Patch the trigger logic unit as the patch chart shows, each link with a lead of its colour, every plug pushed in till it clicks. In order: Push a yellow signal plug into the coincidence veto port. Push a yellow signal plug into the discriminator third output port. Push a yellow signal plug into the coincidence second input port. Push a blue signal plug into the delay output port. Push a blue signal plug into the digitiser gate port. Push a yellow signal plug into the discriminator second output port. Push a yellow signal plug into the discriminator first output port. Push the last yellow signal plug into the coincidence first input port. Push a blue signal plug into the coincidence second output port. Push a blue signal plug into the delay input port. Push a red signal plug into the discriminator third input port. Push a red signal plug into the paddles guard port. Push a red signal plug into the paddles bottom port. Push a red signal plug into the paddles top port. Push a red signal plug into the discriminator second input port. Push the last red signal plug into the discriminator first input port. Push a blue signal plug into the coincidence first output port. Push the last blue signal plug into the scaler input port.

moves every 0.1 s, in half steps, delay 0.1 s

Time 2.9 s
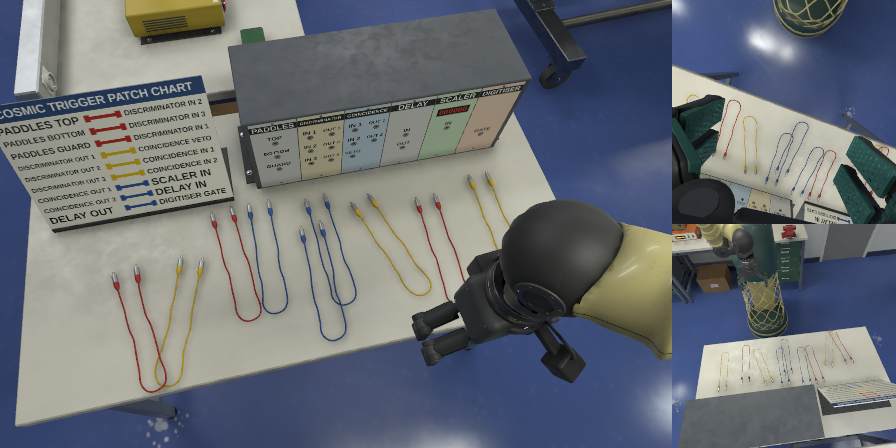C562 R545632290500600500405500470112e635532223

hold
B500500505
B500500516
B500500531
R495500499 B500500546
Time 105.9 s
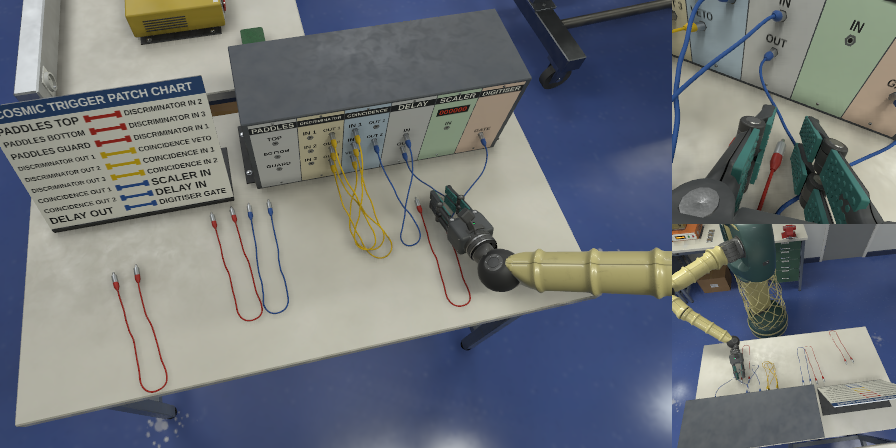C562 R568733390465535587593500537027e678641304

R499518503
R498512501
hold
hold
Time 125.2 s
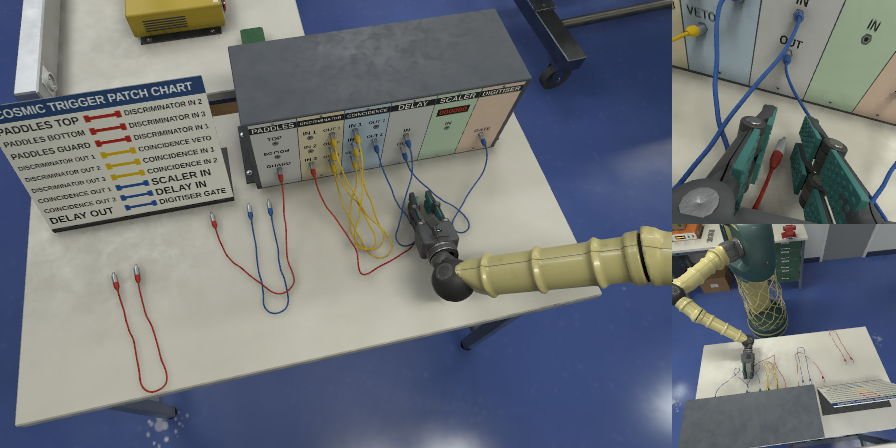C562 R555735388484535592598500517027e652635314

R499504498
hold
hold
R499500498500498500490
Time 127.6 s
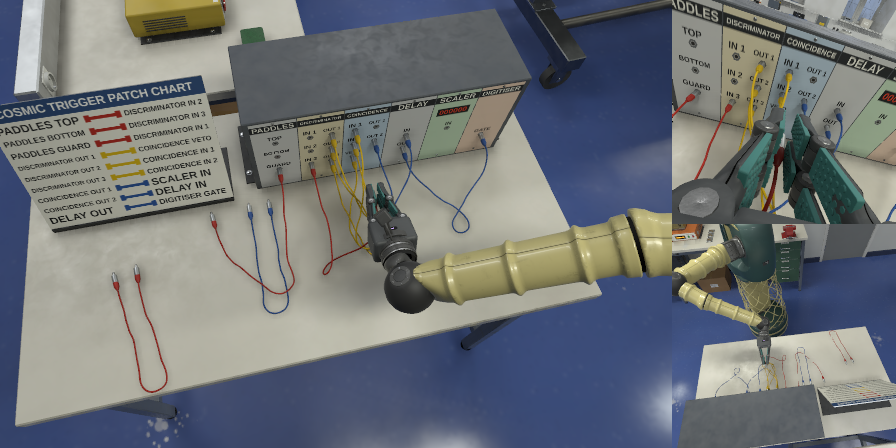C562 R519698370481534592598500521010e632615313

R391494504
R394504517
R396520525500496500500
R402530531
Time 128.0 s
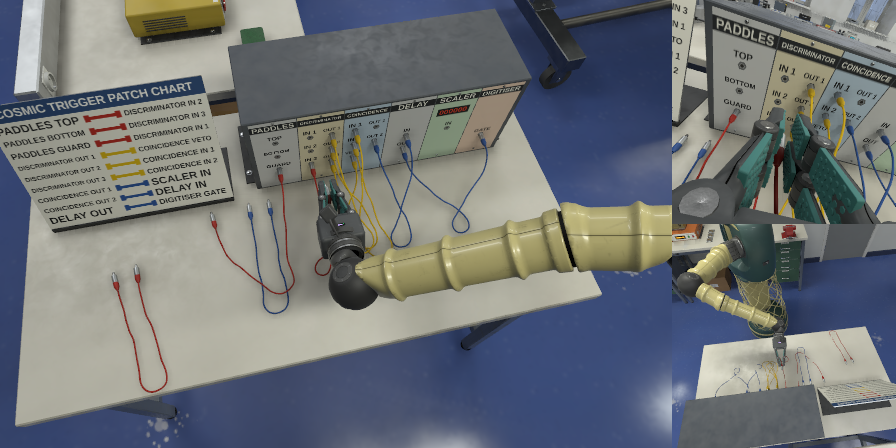C562 R498699373480534592598499522010e614614313

R407532535
R422530530
R443522522
R470510513
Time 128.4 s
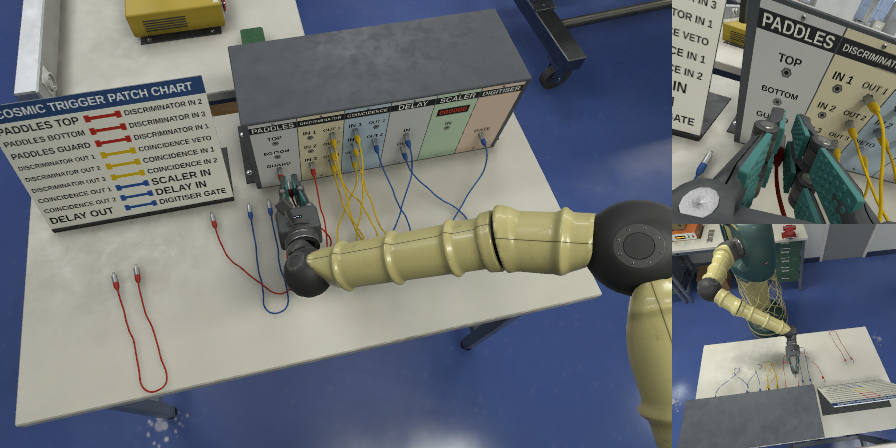C562 R478706380479534592597499523010e591622313

R491502505
hold
hold
hold
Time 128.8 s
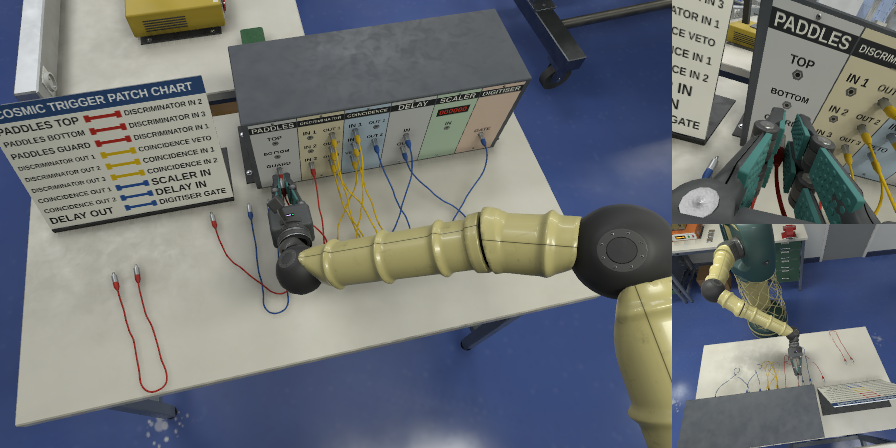C562 R477707381478534591597500523010e590623313

hold
hold
R504500502
hold
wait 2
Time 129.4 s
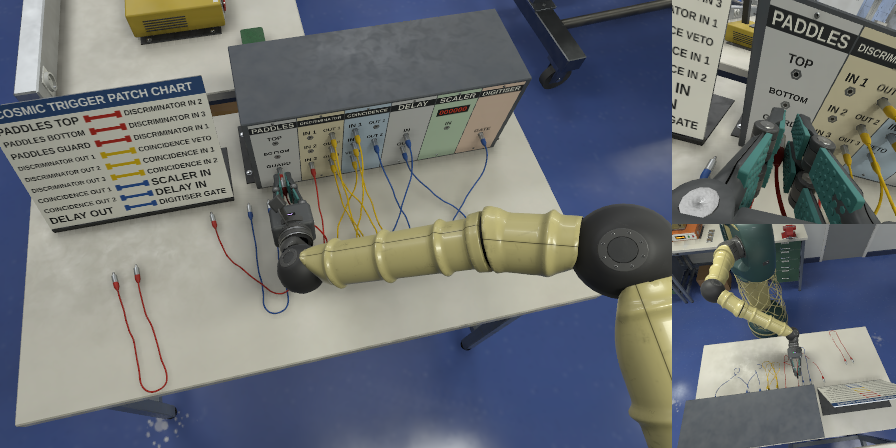C562 R477707381478534591597500523010e591623313

R492498521
R487498545
R487498552
R489498548
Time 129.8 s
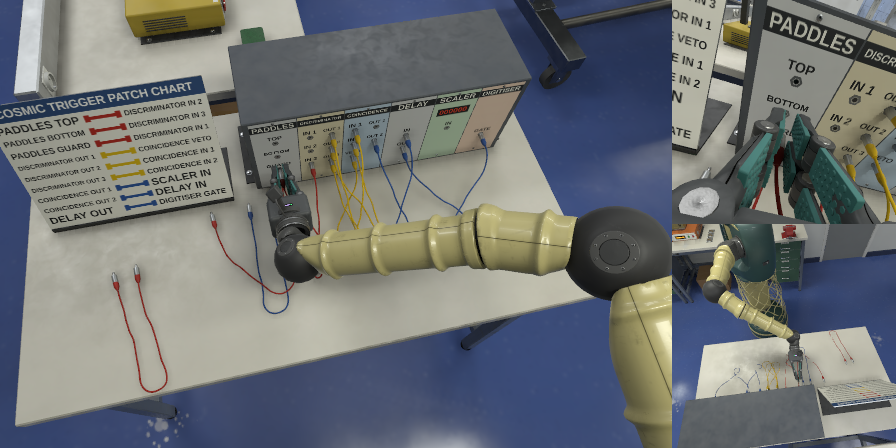C562 R475707389478534592597499523010e588625313

R492498537
R494500525
R495500519
R495498519
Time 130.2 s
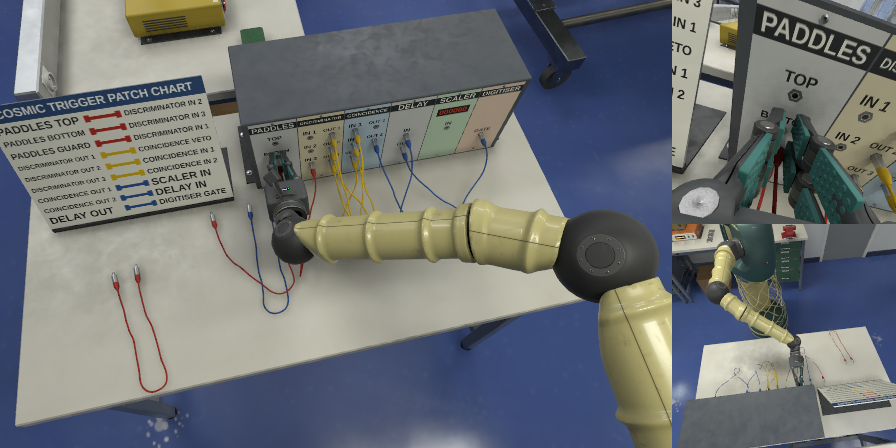C562 R474707395478534591597499523010e586627312

R496498516
R496498516501500502500
hold
hold
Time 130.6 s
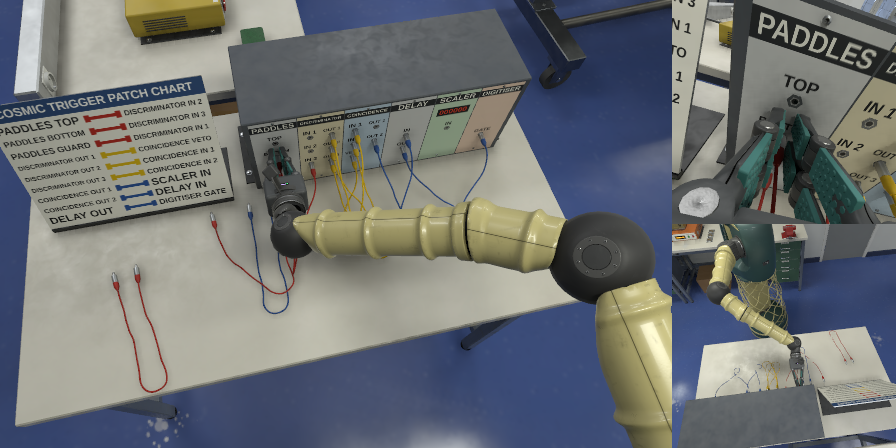C562 R473707397478535591597500523010e586627312

R500498500
R501500495
R502500492
hold
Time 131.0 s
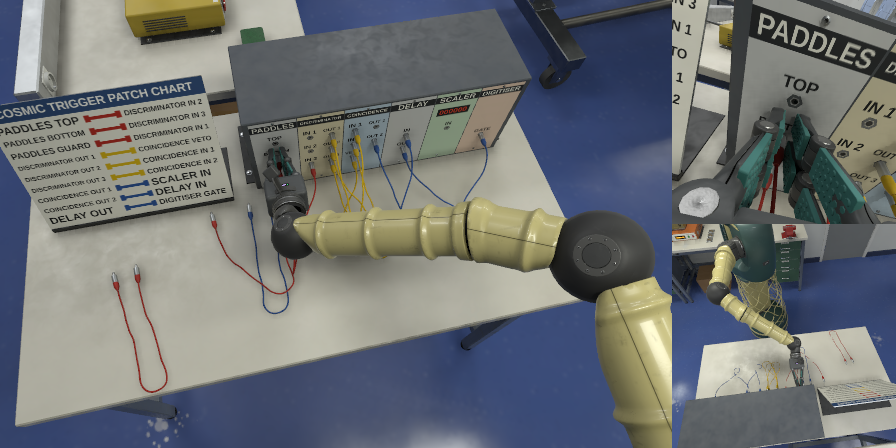C562 R473707397478533592597500524010e586628313

hold
R500498493499500498515
hold
hold
R501498497
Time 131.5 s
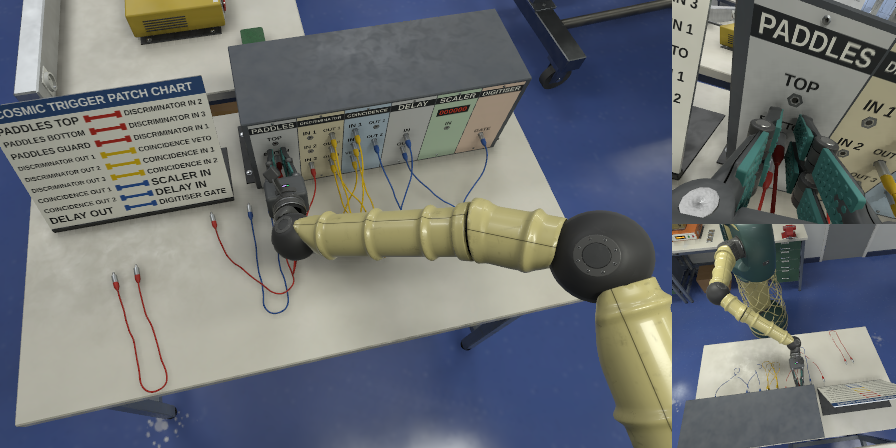C562 R473706396478534591597500524026e586627312

R500494496
R501482490
R501468474
R495462452e510464494
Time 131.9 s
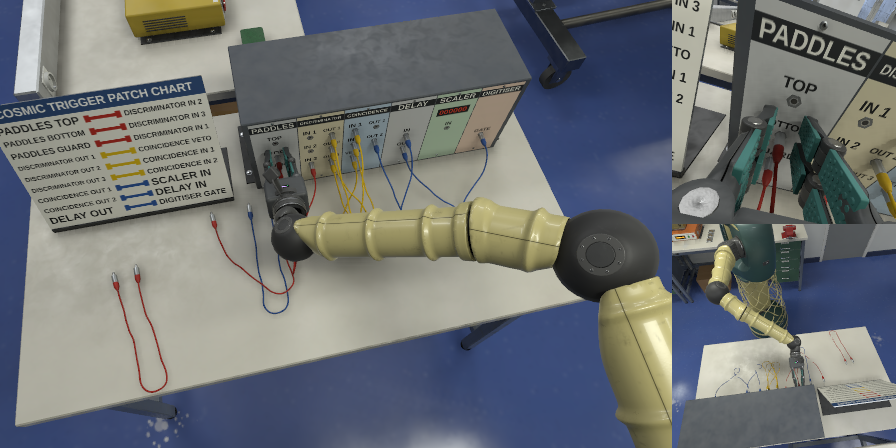C562 R474704395478534591597500524026e588625312

R475472438500498500514e492470491
R448490433500496500500e467486487
R427512441500496500500e441504484
R412524454500496500500
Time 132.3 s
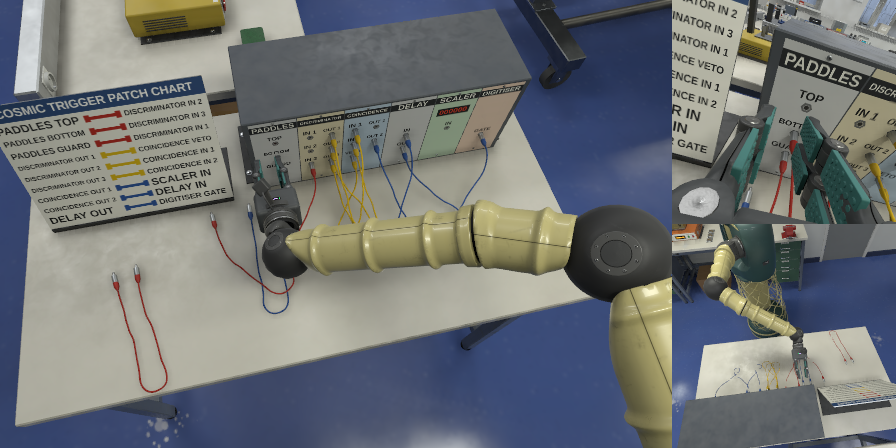C562 R466700381476534591597500526040e581621310

R406528460500496500500
R409528457500496500500
R411530448500496500500
R411528441500496500500
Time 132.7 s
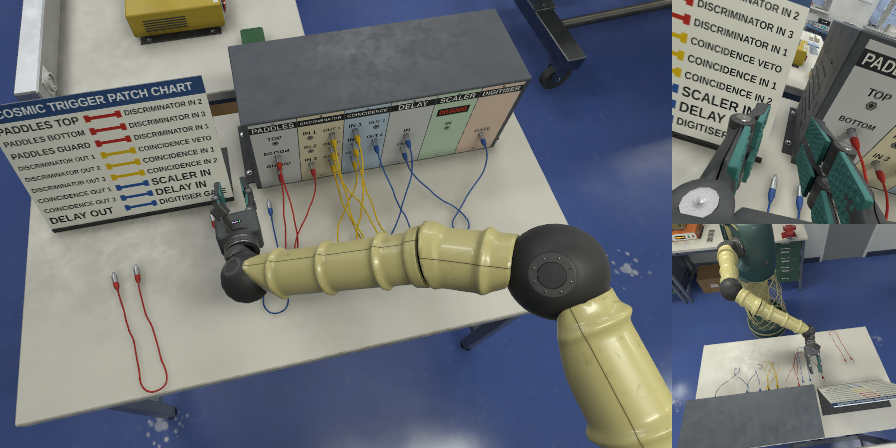C562 R447706372473534590596500528040e564628304

R412528438500494500500
R415528439500494500500
R418528440
R418530440500496500500
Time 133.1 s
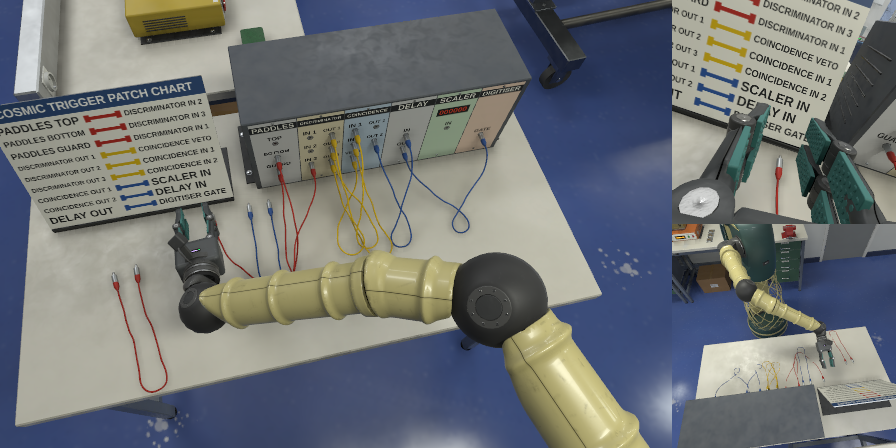C562 R428712359470535589595500532040e547635297

R415530439501494502500
R418528440501494502500
R418528440500494500500
R416528441
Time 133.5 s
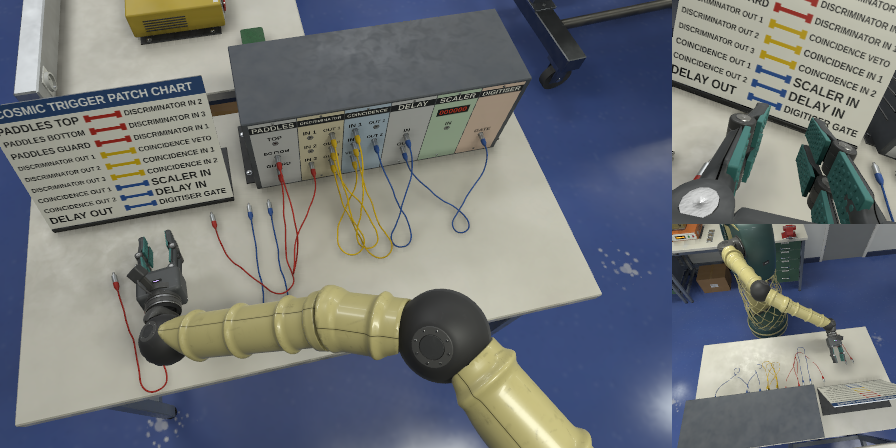C562 R409719346467534588594500535040e533644286

R415530439500496500500
R418530440501496502500
R429528447
R446522460
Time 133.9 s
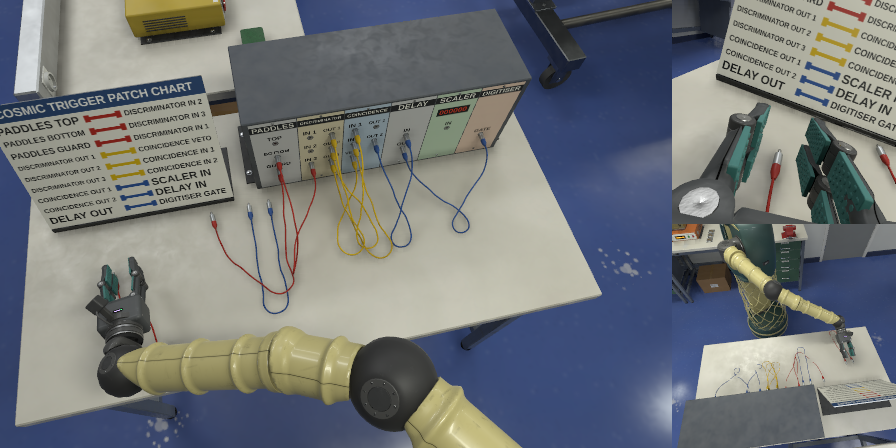C562 R391726334465535587593500537040e518656272

R467514476
R488504491502498499500
hold
hold
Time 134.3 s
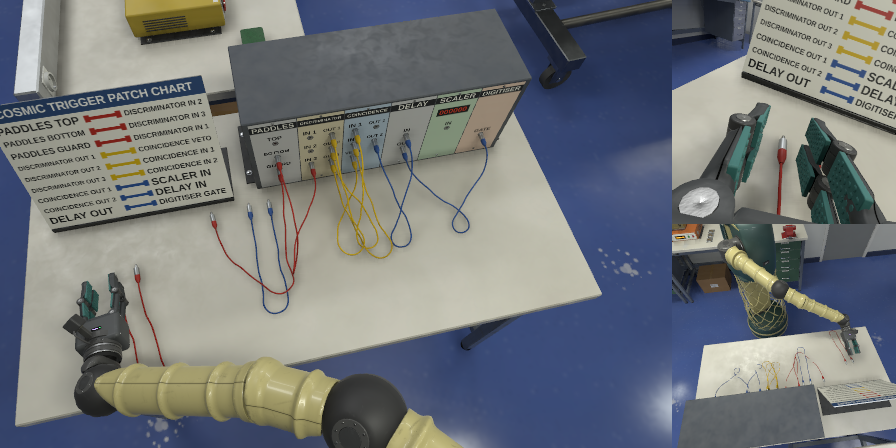C562 R385728329465534587593500537040e515660267

hold
R499508510500498500488
R500516523500494500500
R503526528500494500500
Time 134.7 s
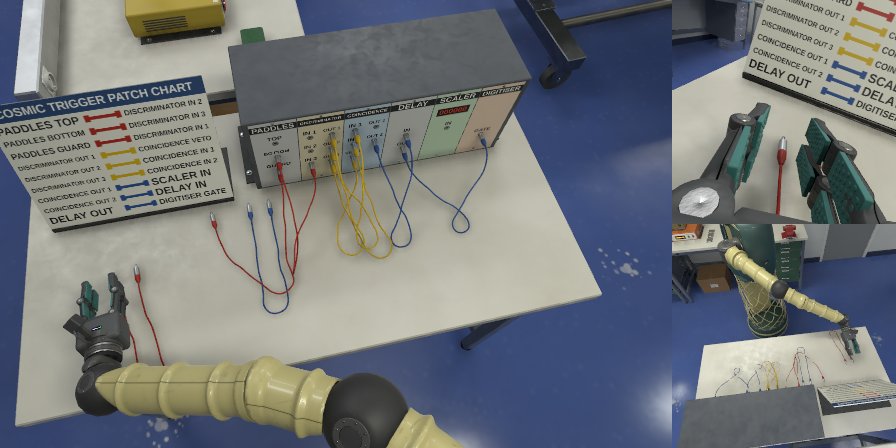C562 R385729331464534587592500539033e515661267

R504532526498494501500
R501528513
R500518504
R499510498
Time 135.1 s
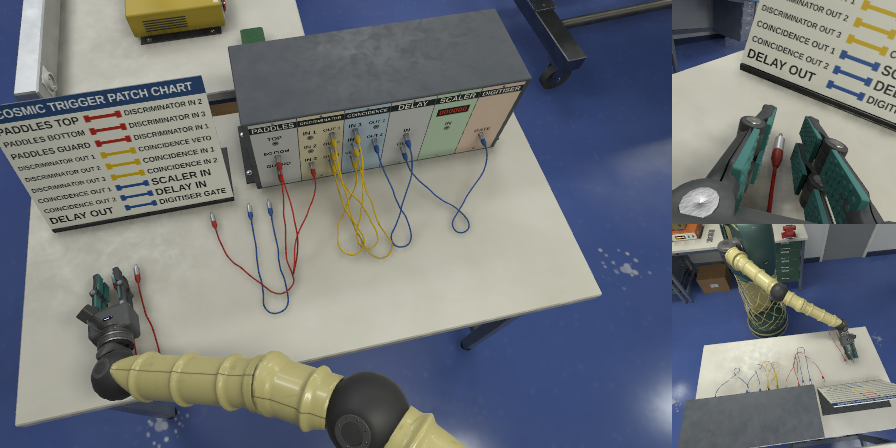C562 R385735335461535585591500542028e516665268

R501502502
hold
hold
R499502498500500500472
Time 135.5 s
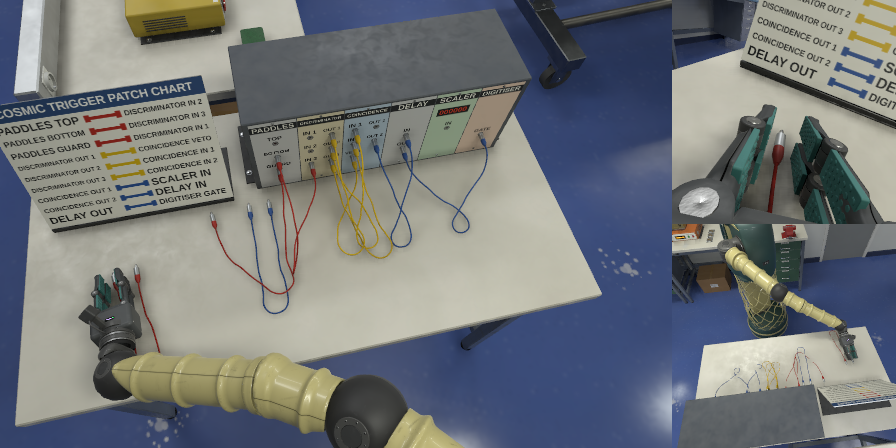C562 R385736335461534585591500542028e516666267

hold
hold
hold
R499498498
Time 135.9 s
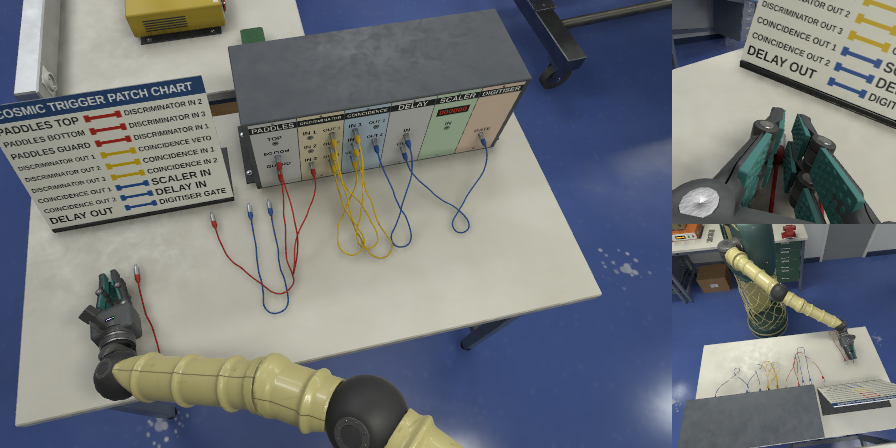C562 R385736335461534585591500542011e516666267

R499486498
R505468501
R527448514500502500500
R553438527500504500500
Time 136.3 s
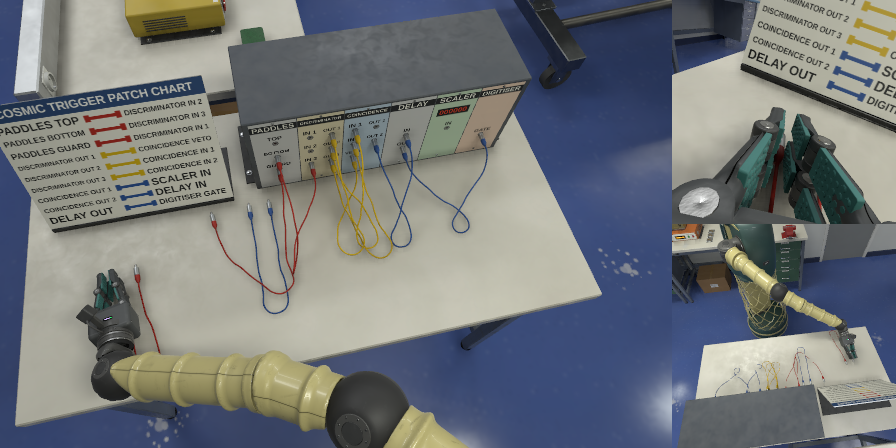C562 R386732335461534585591500542011e518660271

R571434537500506500500
R578434542500506500500
R581434542500506500500e567418558
R584434543499506498500
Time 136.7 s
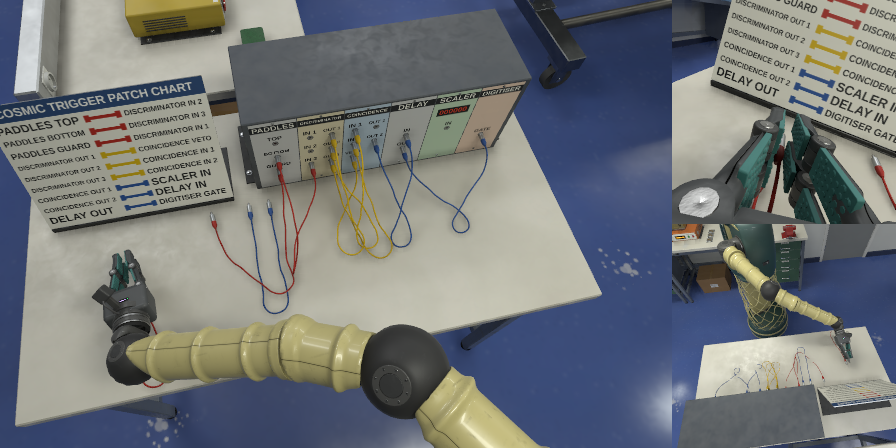C562 R402718343463534587592500539011e532642285

R586436542499508498500
R587438544500508500500
R589444547500508500500
R591450548500508500500
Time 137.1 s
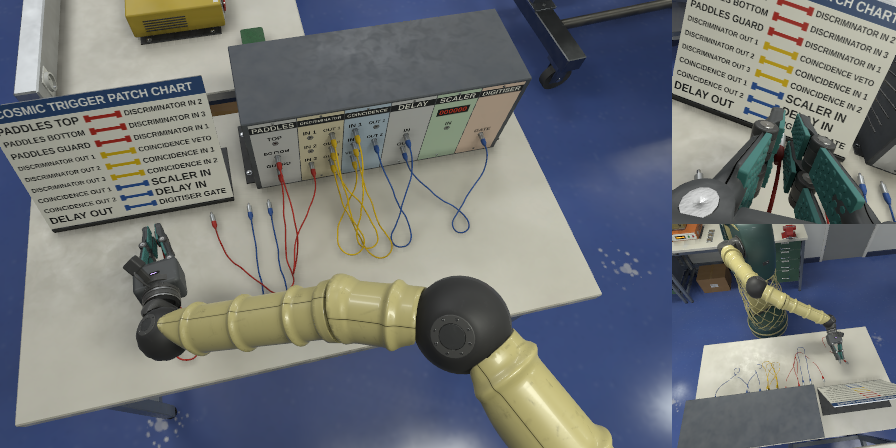C562 R420704352468534588594500534011e548628296

R593464547499508498500
R597478549499508498500
R600488550500506500500
R602490551500506500500
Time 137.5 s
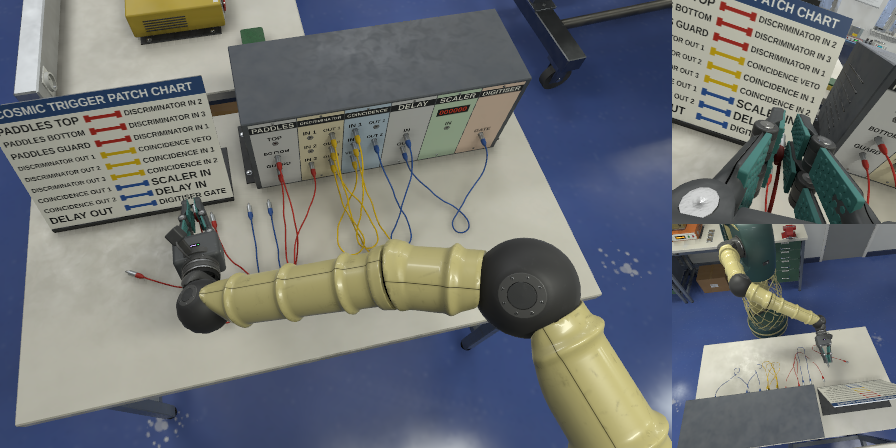C562 R441697363472534590596500529011e566621304

R602490551500508500500
R600488550500508500500
R597490549
R593490547500504500500
